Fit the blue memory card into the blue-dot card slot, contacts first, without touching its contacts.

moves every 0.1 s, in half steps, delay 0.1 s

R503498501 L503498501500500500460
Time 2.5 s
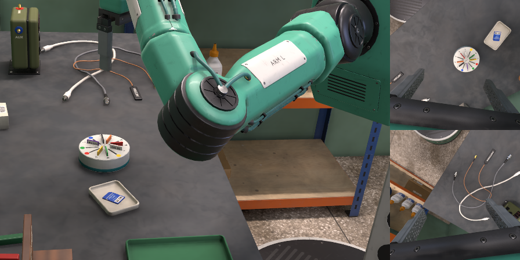C529 R491591637499600500444500417110e561569688 L481615524500600500444500417110e514601448

L502504495503500503460
L503512484505498507460e522524486
R504498499 L504516475506498511460e534532481
L505518473506496511461e537540480
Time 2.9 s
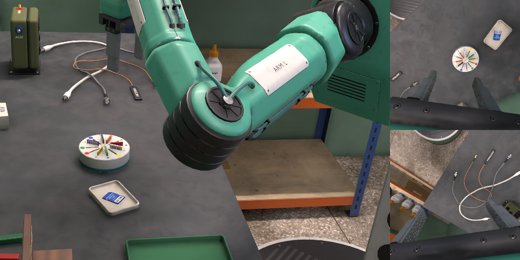C529 R491591637500600500444500417110e561569688 L481618520494600504445500416035e518606445

L503522467507496512500e543552483
L503538450510496516500e570576477
L505550430513496519500e607584468
L506554417512494521500e628584471
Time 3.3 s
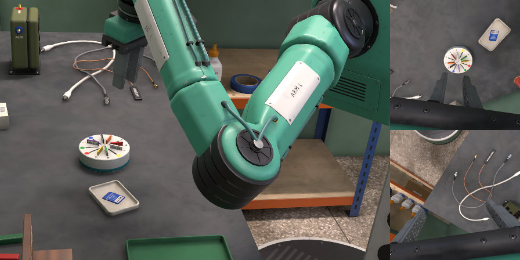C529 R490591636500600500444500417110e561569688 L481627508482598511448500415027e534621440

L506554415512494521500e628588488
L504558418512494521500e628592503
L502560423511494524500
L503558431511494524500
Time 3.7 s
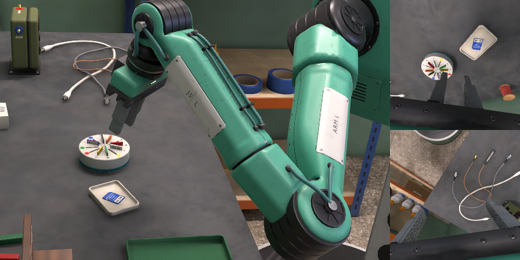C529 R491591637500600500444500417110e561569688 L482639493468593518451500413027e562640440

L505556443513494525500
L505550460514492527500
L504544475511492526500
L503524490506496517500
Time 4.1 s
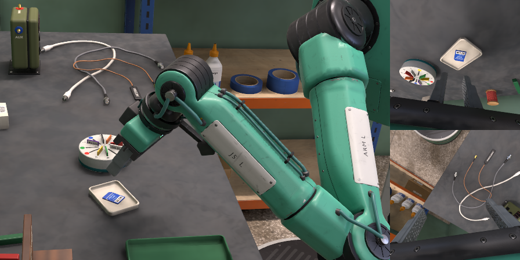C529 R491591636500600500444500417110e561569687 L482650483451584524456500410027e583657450

hold
hold
hold
hold
R504498501
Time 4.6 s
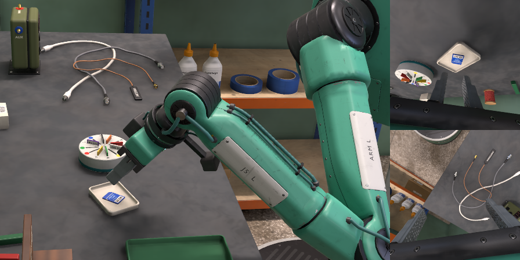C529 R491591637500600500444500417110e561569687 L482651483448582525456500410027e585658451

L504494501
hold
L504496501
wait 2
L499528503
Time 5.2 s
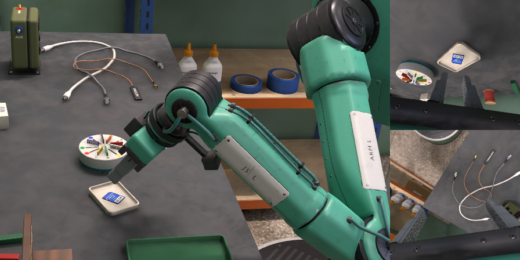C529 R491591637500600500444500417110e561569688 L482650483448582525456500410027e585658451

L496556501502500499500
L498550501
L502530499
L503514501
